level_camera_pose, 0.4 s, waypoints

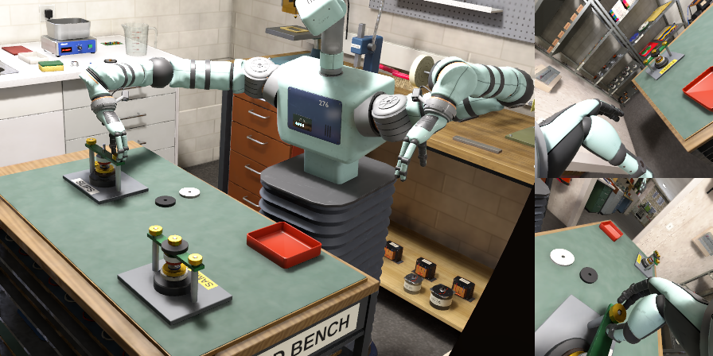R -344 639 1567, 0 100 1, 55 1 -83, 35, tips 13 16 104, 20 64 106, 6 63 106. L 333 485 1225, 0 100 0, 65 0 76, 81, tips 13 10 103, 18 -89 104, 3 -90 105. Camera 767, 3 40 92, 100 -7 0
R414660642500600501555501417035t500500500i500500500m500500500 L583621556500600500565500576081t500500500i500500500m500500500

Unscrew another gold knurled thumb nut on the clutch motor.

R414660642500600501477501403035
